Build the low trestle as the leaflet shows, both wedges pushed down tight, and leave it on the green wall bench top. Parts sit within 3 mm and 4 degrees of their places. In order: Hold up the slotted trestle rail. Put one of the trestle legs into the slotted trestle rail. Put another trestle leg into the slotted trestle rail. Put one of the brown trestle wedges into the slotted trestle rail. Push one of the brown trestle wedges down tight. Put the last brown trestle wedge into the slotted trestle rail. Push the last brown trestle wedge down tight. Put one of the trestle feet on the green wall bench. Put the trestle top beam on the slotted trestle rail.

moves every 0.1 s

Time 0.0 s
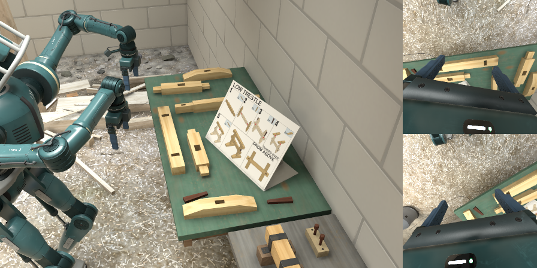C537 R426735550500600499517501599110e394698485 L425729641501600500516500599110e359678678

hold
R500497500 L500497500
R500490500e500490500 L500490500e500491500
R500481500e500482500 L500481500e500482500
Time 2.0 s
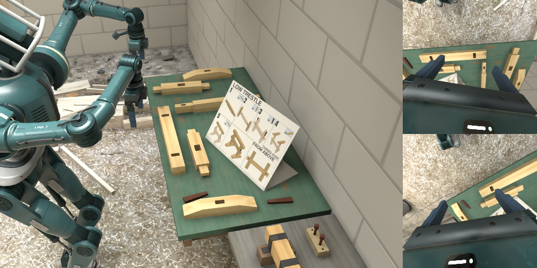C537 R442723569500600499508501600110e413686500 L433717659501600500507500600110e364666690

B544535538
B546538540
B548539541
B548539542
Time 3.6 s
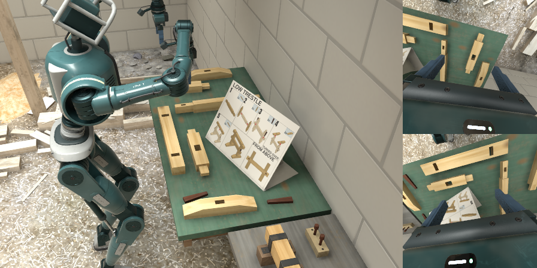C537 R483723640500600499479501598110e477686568 L449717724501600500479500598110e374666736

hold
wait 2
B500500501
B500501504
B501502506
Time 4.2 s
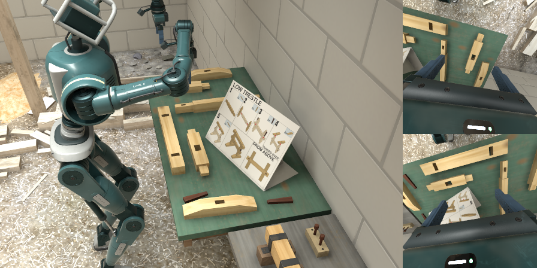C537 R483723640500600499479501598110e477686569 L449717725501600500478500598110e374666736

hold
hold
hold
hold
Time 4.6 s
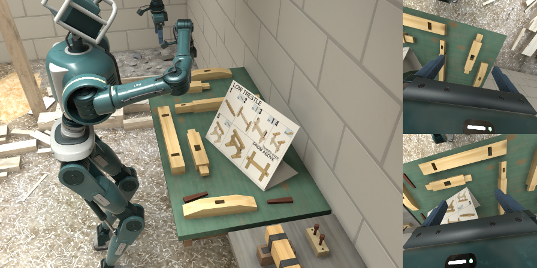C537 R483723642500600499478501598110e477686570 L448717726501600500478500597110e373666736

hold
hold
hold
hold
L500500501
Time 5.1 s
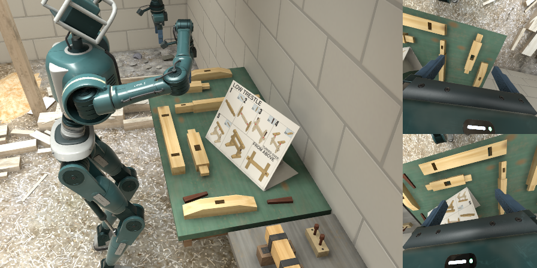C537 R483723642500600499478501598110e477686570 L448717726501600500478500597110e373666736

L499501503500501500500
L498502507499502499500
L497504511498504498500e493509503
L496506515498506497500e491512504
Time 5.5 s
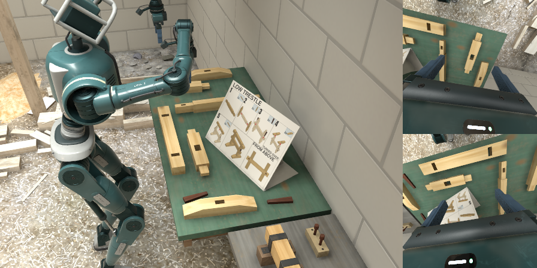C537 R483723642500600499478501598110e477686570 L447718729502600498482502598110e371668737

L496509518497508497500e489515505
L495512520497510497500e489517505
L494515521496512496500e489523506
L494519522496514495500e488527506
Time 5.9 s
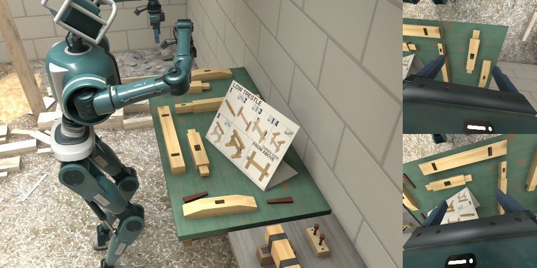C537 R483723642500600499478501598110e477686570 L445723738507599492497508600110e367676739

L496524521496516495500e490530506
L498529518496519495500e494534506
L500534514495522494500e497537505
L504538509495525493500e502540505
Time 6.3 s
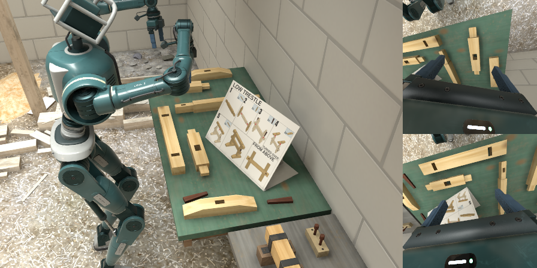C537 R483723642500600499478501598110e477686570 L444736745512598483526514595110e364690742

L509541503496528493500e507543504
L514542496497531492500e515542502
L520543489497534492500e521539500
L525542483498536491500e526538498
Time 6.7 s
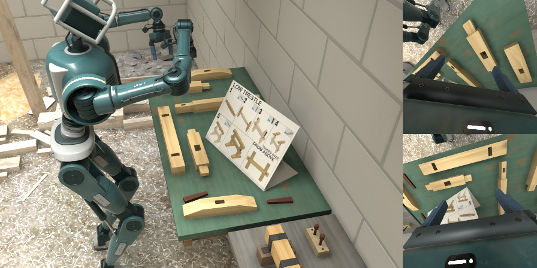C537 R483723642500600499478501598110e477686570 L450754743512595472567513573110e369708742

L530539477499538490500e531534496
L534536471500540490500e536532493
L537531467502542489500e541525492
L539526464503544489500e543519490
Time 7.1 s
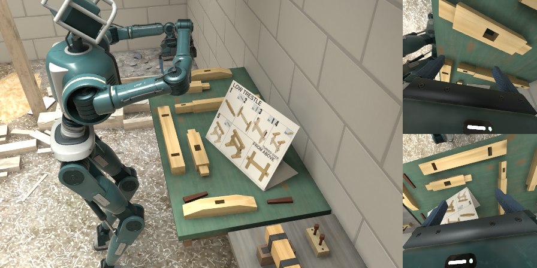C537 R483723642500600499478501598110e477686570 L465769730507594466597501523110e384721740

L540520463504544489500e545513488
L539514463505544490500e546508486
L538509464507543490500e545502485
L536504466508542490500e543499484
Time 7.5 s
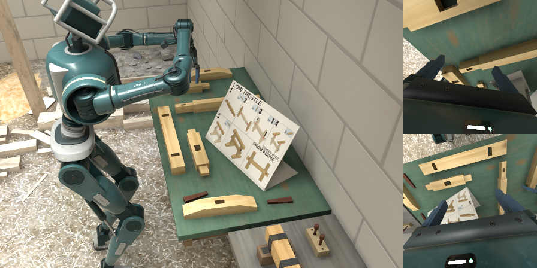C537 R483723642500600499478501598110e477686570 L481774715500596472591488460110e404725734

L534500468508540491500e540494484
L531497472509537493500e537490484
L529494476510534494500e534489483
L525493480510531495500e529488484
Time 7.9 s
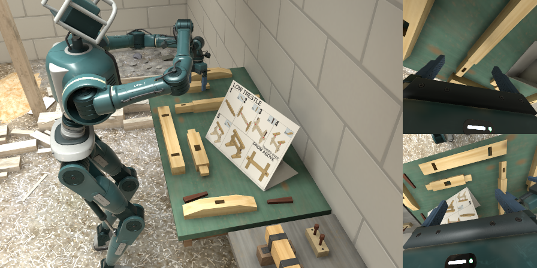C537 R483723642500600499478501598110e477686570 L493773704498599485557489419110e420721727

L522492483509527496500e524487486
L519492486508523496500e520488488
L515492489507519497500e515490490
L512493493506515498500e511491492
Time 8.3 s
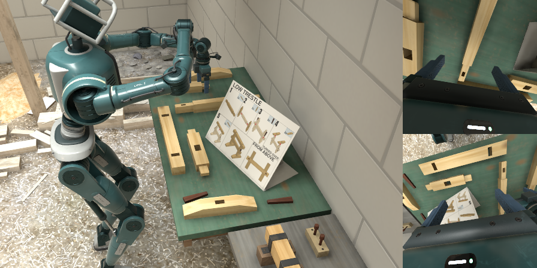C537 R483723642500600499478501598110e477686570 L501770698499600497528497404110e429716721

L508495495504510499500
L505497497502506499500
hold
hold
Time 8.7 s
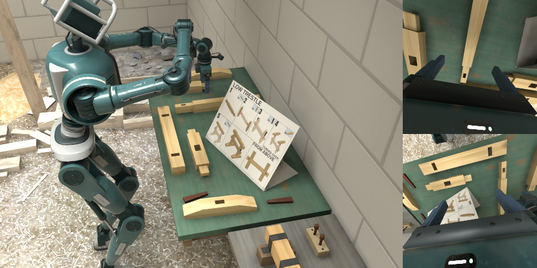C537 R483723642500600499478501598110e477686570 L503769697500600500520500402110e431715719

hold
L506512502500499500460
L513525503
L519538504500499501500
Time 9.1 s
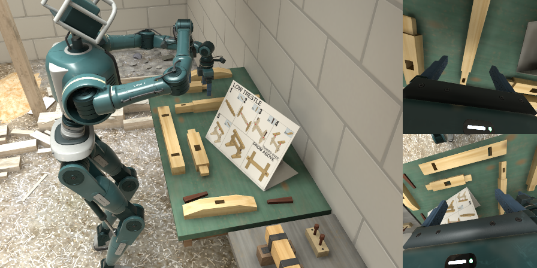C537 R483723642500600499478501598110e477686570 L506775698500600500521500402093e433717717

L522542505
L518539505500499500500
L511532503
L505525502
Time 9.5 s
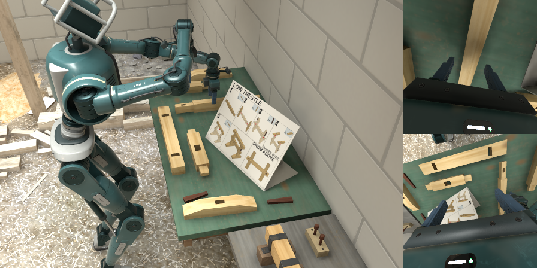C537 R483723642500600499478501598110e477686570 L512790700499600499523500403070e439722707

L502520500
L501515500
L500513500
L500512500
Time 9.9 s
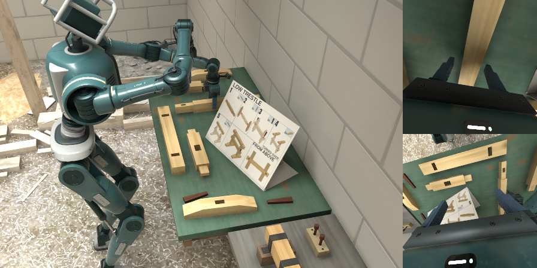C537 R483723642500600499478501598110e477686570 L512797700499600500522500403070e440725703

L500512500
L500513500
L500513500
L500509499
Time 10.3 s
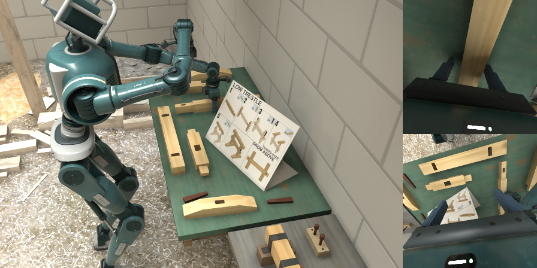C537 R483723642500600499478501598110e477686570 L512802700499600500522500403070e440727701

hold
hold
hold
L500500501500500500460
L500500501500500500460
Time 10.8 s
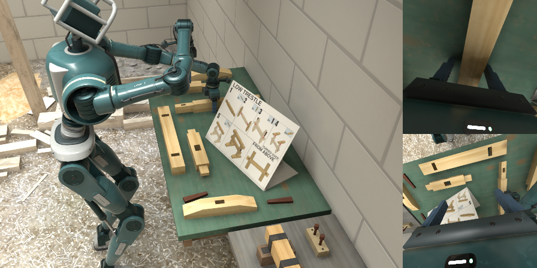C537 R483723642500600499478501598110e477686570 L512803700499600500522500403065e440728700

L500500500500500500460
L500500500500500500460
L500500500500500500460
L500500500500500500462
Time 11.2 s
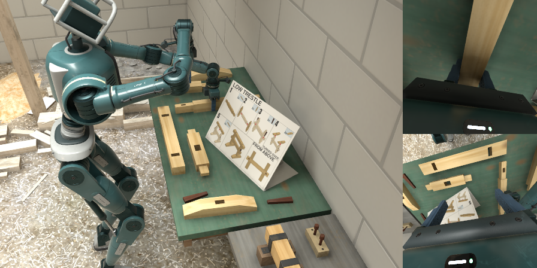C537 R483723642500600499478501598110e477686570 L512803700499600500522500403036e440728700

hold
hold
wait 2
R502507496500506500470e501498494 L500487500
R504514491500514500500e502496487 L500473500500499500500
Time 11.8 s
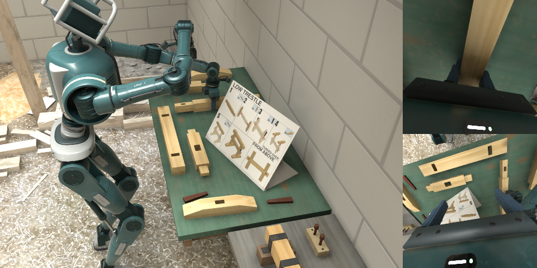C537 R483725641500600499484501599106e477686569 L512800700499600500523500403036e440727701

R506521486500521500500e503500481 L498458499500498500500
R506525483500525500500e504509481 L493453496500495500500e491481525
R507528481500527500500 L484453491500488500500e486482529
R508529481500528500500 L475459484500480500500e481487529
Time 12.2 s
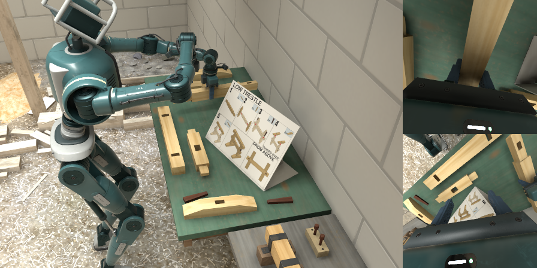C537 R486736634500600499520501598080e479688561 L508782697499600500535500406036e436720711

R508529481500528500500 L468465480499475500500e479492527
R508528482501528500500 L466468479499474500500
R508529482500528500500 L465470478499473501500
R508529481500528500500 L465471477499473501500
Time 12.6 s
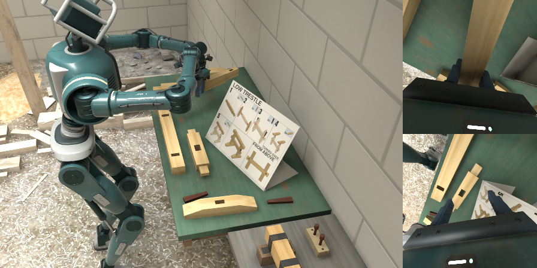C537 R489748626500600499557500582080e480694553 L494769688500600499567500426036e428718721

R508529481500528500500 L465471478500473501500
R508528481500528500500 L465471478500473501500
R508528482500528500500 L465471478500473500500
R508528482501528500500 L466471479500473500500
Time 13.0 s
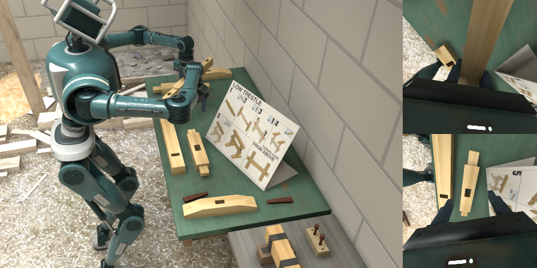C537 R492760618500600500585500553080e480700546 L480757679500600499591500458036e423716726

R507526483501525500500 L468473480499475501500e495488507
R506524485500522500500 L472476482499479501500e497481507
R505518489500517500500 L479482487500484501500e498485505
R504512492500512500500 L485488491500489501500
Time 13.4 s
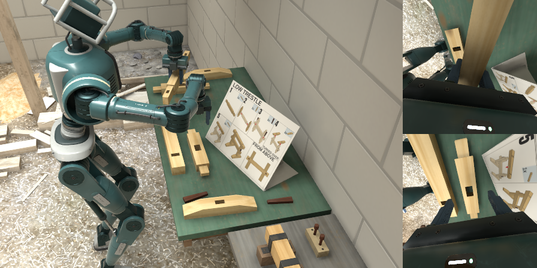C537 R495768613500600500597500526080e479705541 L469749673500600499599500485036e421711728

R502506495500506500500 L492493495500494501500
L498497498500498500500
hold
R500499501500500500500
R500501500
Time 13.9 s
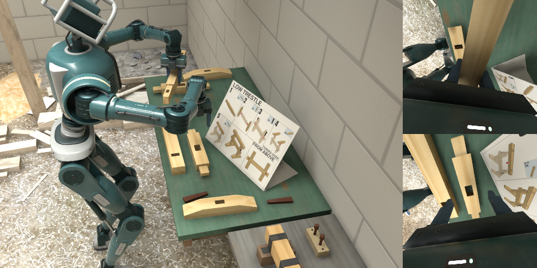C537 R495769612500600500597500522080e478706540 L468748672499600498599500488036e421710729

R500512497
R500527493500501500500
R500540489
R499547487500501500500
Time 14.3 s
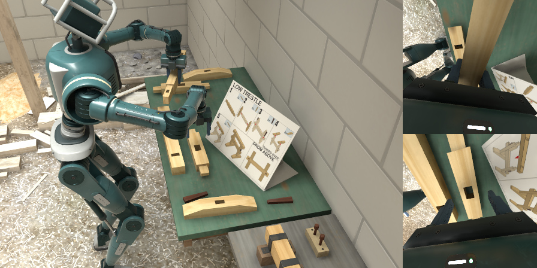C537 R495782609500600500598500521080e477711538 L468748672499600498599500488036e421710729

R499545488
R500537492
R500527496
R499520499
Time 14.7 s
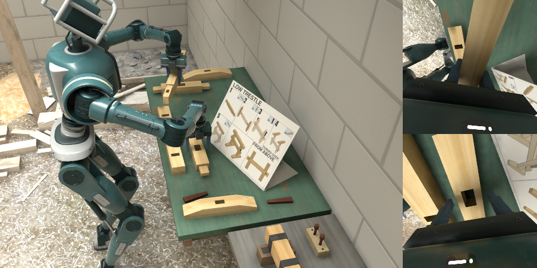C537 R495796606500600500598500521080e476718537 L468748672499600498599500488036e421710729

R500516500
R500513500
R500507500
hold
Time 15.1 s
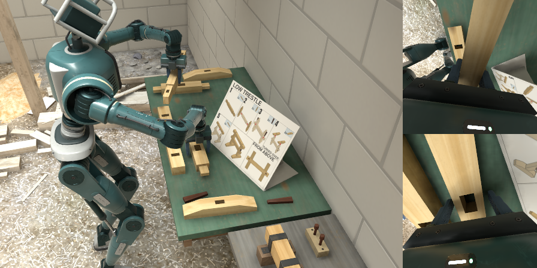C537 R495800606500600500598500521080e475721538 L468748672499600498599500488036e421710729

hold
R500500500500501500460
R500500500500501500460
R500500500500500500460
R500500500500500500460
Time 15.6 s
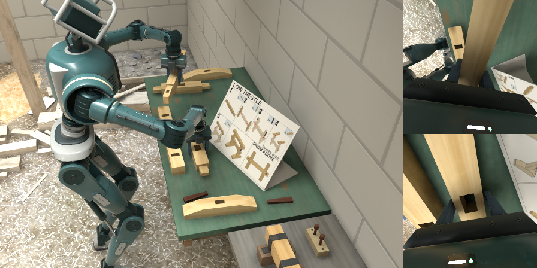C537 R495801606500600500598500521060e475721538 L468748672499600498599500488036e421710729

R500500500500500500460
R500500500500500500490
R500500500500500500490
R500500500500500500490
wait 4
R500485500
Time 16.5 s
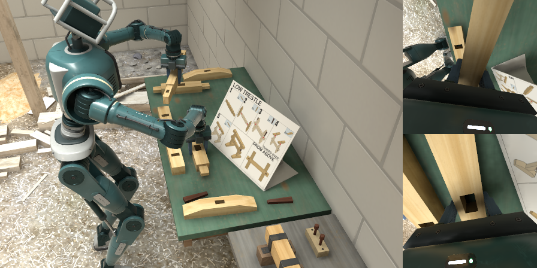C537 R495801606500600500598500521056e475721538 L468748672499600498599500488036e421710729

R500470500
R502454501504499501500
R501450501508499503500
R502456503516497507500
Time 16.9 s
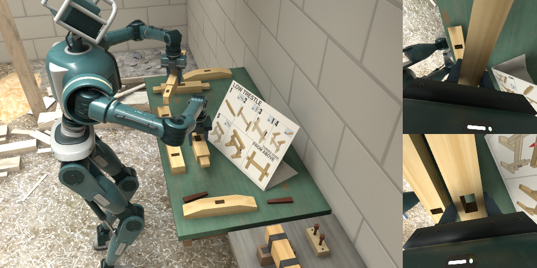C537 R495785606498600505598501521056e476714533 L468748672499600498599500488036e421710729

R502469504522495510500
R503477503526495511500
R504478503527495511500 L500499500501500500500
R503479504527495511500
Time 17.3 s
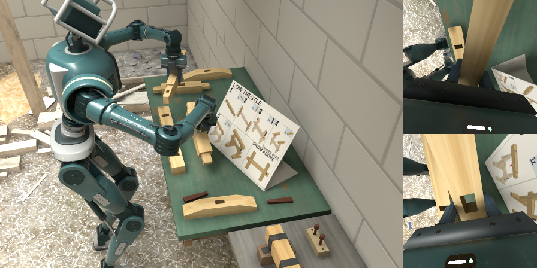C537 R496773608482591538595506530056e471716521 L468748672499600498599500488036e421710728

R503479504527495511500
R503478503526495511500
R503477502527495511500 L500499499500499500500
R503477501527495512500 L502499498500494500500
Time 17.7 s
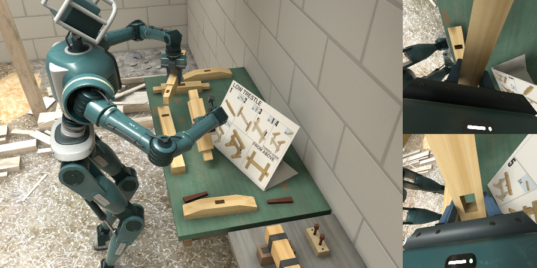C537 R497764609466566567592507540056e466723517 L468748672499600498599500488036e421710728

R503477501527495512500e496516504 L505499497501488500500
R503475501527494511500 L508500497501481500500
R503475501526494511500 L510501496501477500500
R503477500524495511500 L511501495501475500500e508497495
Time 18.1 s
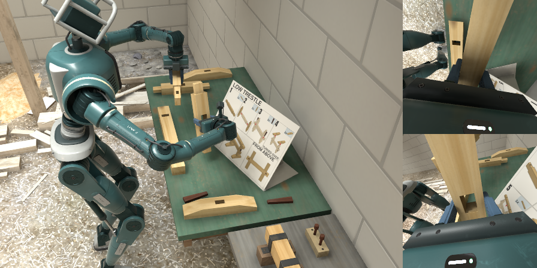C537 R499755609452529582587504549056e465730520 L471748671499600499599501513036e424711726

R502480499522496510500 L511500494501475500500e509490495
R502484499517497507500 L510500495501477499500e507491496
R501489499512498505500 L508500496501480499500e507495495
R500493500506499502500 L506500497501484500500e506498495
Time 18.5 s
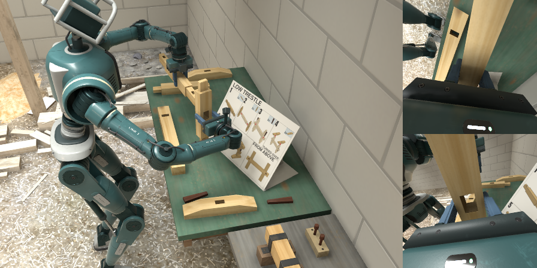C537 R500748609446502584584500554056e465735526 L475749669500600500589500546036e427708724

R500498500502499501500 L504499498500489500500
L502499499500495500500
hold
R499499500 L500499500
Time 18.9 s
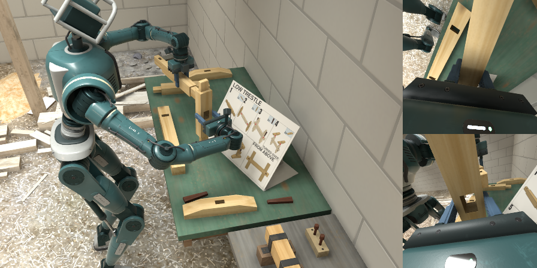C537 R500748609445500584584500555056e465735527 L477749668500600500584500554036e428708723

hold
R500499502
R504498511501501500500
R507495522
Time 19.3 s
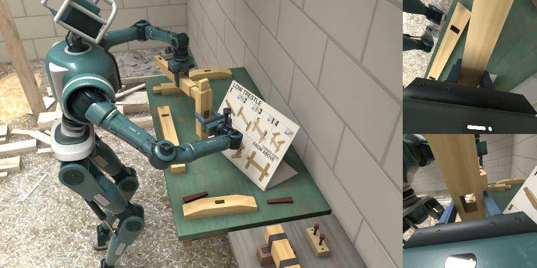C537 R500747610446500584584500554056e466735528 L477749668500600500584500554036e428708723

R509494529502501501500
R509494530
R504496525
R499497517500501500500
